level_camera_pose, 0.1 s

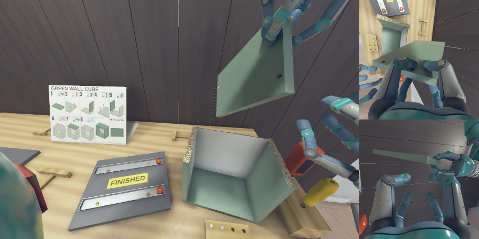R 219 92 149, -22 -27 94, 68 -73 -6, 50, tips 0 -32 123, 31 0 123, 0 31 123, -32 0 123. L 169 -1 261, -15 90 41, -66 -40 64, 21, tips 0 15 121, 15 0 121, 0 -19 122, -18 0 121. Base. Head 36 34. Camera 478, 0 57 82, 100 0 0
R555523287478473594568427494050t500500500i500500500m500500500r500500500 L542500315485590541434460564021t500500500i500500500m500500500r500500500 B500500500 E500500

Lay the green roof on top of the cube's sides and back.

R548528292487466593577438488051 L546495312485593534424467556006t500482488i473495481m499534475r530494480
